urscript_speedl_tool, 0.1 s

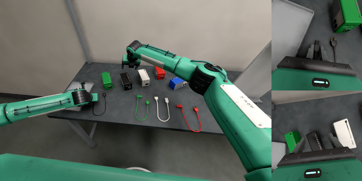R -46 472 654, -20 88 43, 98 17 10, 84. L -285 595 475, -4 78 62, 100 -1 8, 21. Camera 611, 0 74 67, 100 0 0

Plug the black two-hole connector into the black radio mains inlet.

speedl(in_tool([0.027, -0.095, 0.113, -0.06, 0.04, -0.59]), a=5) # right
rq_move(60) # right
speedl(in_tool([0.000, 0.000, 0.000, 0.00, 0.00, 0.00]), a=5) # left
rq_move(255) # left
